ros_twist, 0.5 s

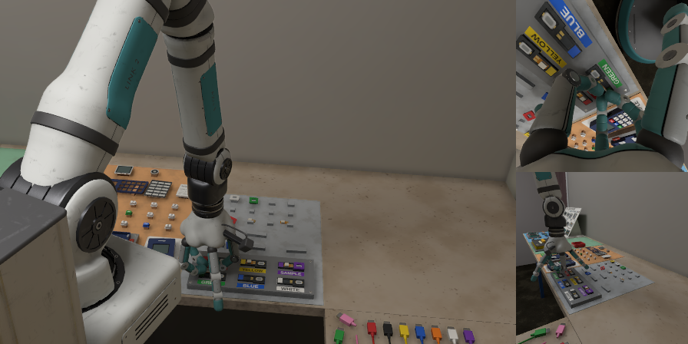R 424 3 25, 1 0 -100, -38 93 0, 5, tips 0 -9 132, 106 -34 135, 8 10 133, -6 8 133, -106 -34 135. Base. Camera -356 -451 822, 77 35 -53, 44 -90 4

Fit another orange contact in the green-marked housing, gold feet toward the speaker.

twist: {linear: {x: -0.004, y: -0.002, z: -0.001}, angular: {x: 0.00, y: 0.00, z: 0.00}}
gripper: {position: 0.001}
thumb: {thumb_x: 0.000, thumb_y: 0.000, thumb_z: 0.000}
index: {index_x: 0.000, index_y: 0.000, index_z: 0.000}
middle: {middle_x: 0.000, middle_y: 0.000, middle_z: 0.000}
ring: {ring_x: 0.000, ring_y: 0.000, ring_z: 0.000}
little: {little_x: 0.000, little_y: 0.000, little_z: 0.000}
cmd_vel: {linear: {x: 0.000, y: 0.000}, angular: {z: 0.000}}
